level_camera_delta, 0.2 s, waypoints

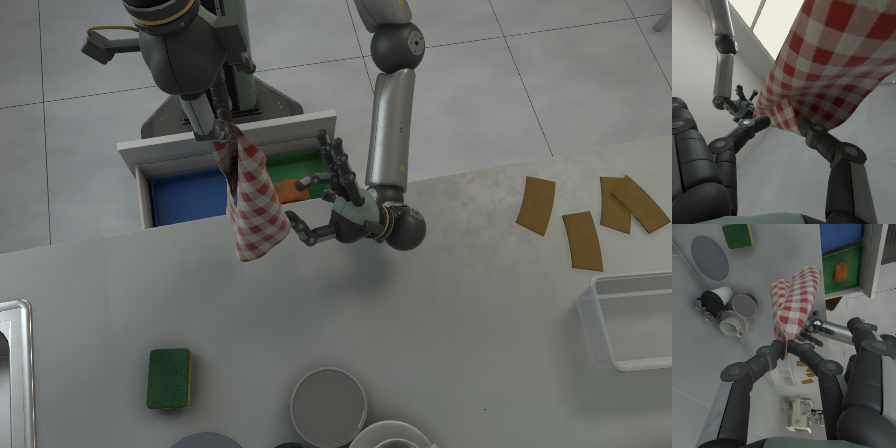R -86 528 320, 21 96 -16, 0 16 99, 0, tips 0 -8 146, 23 77 145, 0 8 148, -23 87 142. L -1 748 326, -79 -61 -7, -33 52 -78, 31, tips 0 25 145, 23 -103 129, 0 -23 147, -23 -100 131. Base. Camera 1786, 7 93 36, 100 -7 0

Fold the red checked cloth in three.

R500500500500501500501t500516493i500501500m500477488r500503498 L500500500499499500499t500498500i500500500m500500500r500497497 B500500500
